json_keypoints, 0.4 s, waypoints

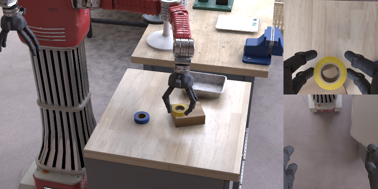R 466 72 291, 0 0 -100, 0 100 0, 126, tips 18 -74 147, 18 74 147, -18 74 147, -18 -74 147. L 471 707 103, 31 0 -95, 0 -100 0, 47, tips 18 31 146, 18 -32 146, -18 -36 147, -18 35 147. Camera 1896 964 1171, -79 -22 -57, -25 97 -3
{"right": {"points": [466.0, 71.9, 411.1, 465.6, -1.2, 291.1, 465.8, 144.9, 291.1], "thumb": [18.4, -73.8, 146.7], "index": [18.4, 73.6, 146.7], "middle": [-18.4, 73.6, 146.7], "ring": [-18.4, -73.6, 146.7]}, "left": {"points": [432.9, 706.5, 217.4, 470.7, 673.2, 103.4, 470.6, 740.7, 103.6], "thumb": [18.4, 31.5, 146.3], "index": [18.4, -32.0, 146.2], "middle": [-18.4, -36.0, 147.1], "ring": [-18.4, 35.4, 147.0]}}

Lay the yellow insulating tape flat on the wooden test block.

{"right": {"points": [465.8, 71.8, 411.1, 465.6, -1.2, 291.1, 465.8, 144.9, 291.1]}, "left": {"points": [371.2, 726.6, 207.7, 408.5, 693.0, 93.7, 408.6, 760.5, 93.7], "thumb": [18.4, 32.5, 146.9], "index": [18.4, -32.3, 146.2], "middle": [-18.4, -19.0, 144.1], "ring": [-18.4, 19.4, 144.0]}}
